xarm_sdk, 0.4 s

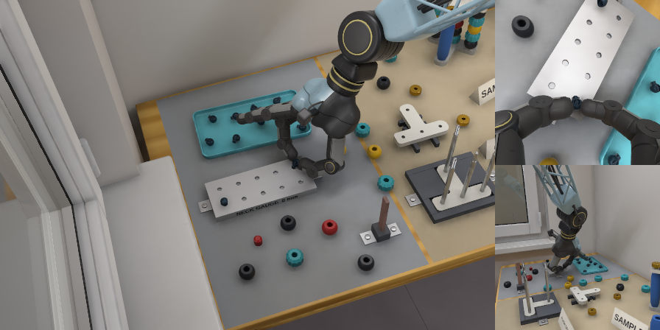R 657 301 807, -11 49 -87, 83 52 19, 8, tips 0 -17 158, 30 125 157, 0 14 160, -30 124 157. Base. Camera -47 462 1715, 62 -6 -78, -19 -98 -8
arm.set_servo_cartesian([657.2, 300.8, 806.6, 167.7, -27.4, 127.9])
arm.set_gripper_position(43)
arm.move_thumb(0.0, -17.3, 158.4)
arm.move_index(30.3, 124.5, 157.1)
arm.move_middle(0.0, 13.7, 160.4)
arm.move_ring(-30.3, 124.4, 157.3)
base.move(0.0, 0.0, 0.0)

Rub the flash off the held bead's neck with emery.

arm.set_servo_cartesian([657.2, 301.0, 813.3, 167.7, -27.4, 127.9])
arm.set_gripper_position(0)
arm.move_thumb(0.0, -14.3, 156.4)
arm.move_index(30.3, 111.6, 167.4)
arm.move_middle(0.0, 8.2, 157.6)
arm.move_ring(-30.3, 111.7, 167.4)
base.move(-0.1, 0.0, 0.0)
